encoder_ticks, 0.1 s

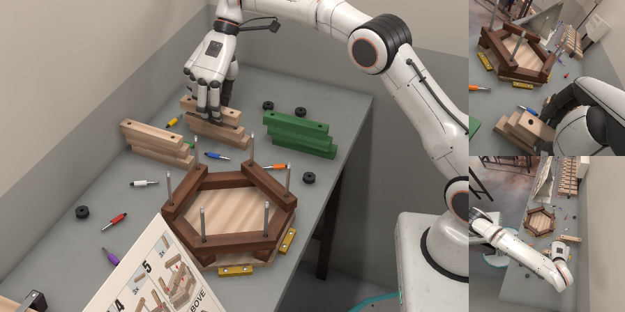R joints 38 48 52 -2 113 -148, 640 -297 91, 0 0 -100, 34 94 0, 24, tips 21 43 176, 34 87 178, 9 88 177, -14 57 86, -30 57 78. Torso joints 404. Base. Camera 424 879 969, 11 -75 -65, -99 -15 0
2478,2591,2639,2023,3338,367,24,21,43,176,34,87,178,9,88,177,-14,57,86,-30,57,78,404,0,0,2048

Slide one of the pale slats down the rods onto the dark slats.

2462,2548,2656,2017,3357,385,9,25,80,162,31,68,171,8,69,169,-14,58,84,-30,58,76,405,0,0,2048
